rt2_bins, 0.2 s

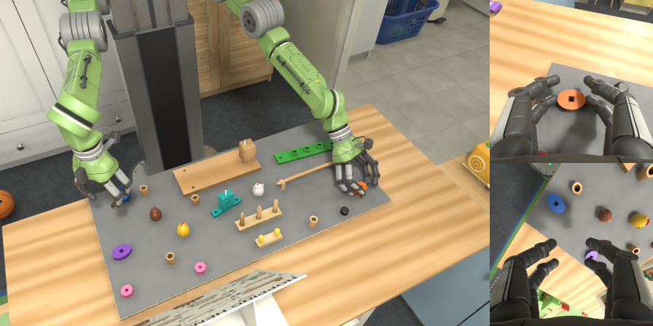R 503 -296 129, 0 0 -100, 73 68 0, 44, tips 18 -30 146, 18 30 146, -18 29 147, -18 -29 147. L 687 345 36, 68 18 -71, 26 -97 0, 35, tips 18 26 147, 18 -25 146, -18 -30 147, -18 31 147. Base. Camera 1131 -249 869, -59 30 -75, 43 90 2

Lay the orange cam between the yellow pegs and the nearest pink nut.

0 128 128 128 128 128 128 168 128 128 128 128 128 128 128 128 128 128 128 128 128 128 128 128 128 128 180 128 128 128 128 128 128 128 129 128 128 126 128 128 128 128
